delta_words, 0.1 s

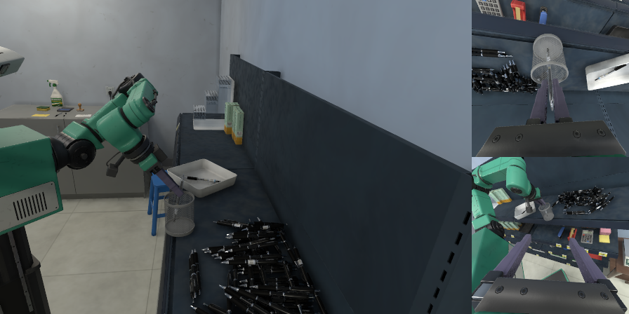R -413 260 428, 65 50 58, 42 39 -82, 80. L -134 390 704, 54 81 24, -40 -1 92, 10. Camera 511, 2 38 93, 100 -5 0

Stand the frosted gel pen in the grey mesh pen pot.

R right 0 tipaway 0 L left 1 down 14 tipaway 0 close 10
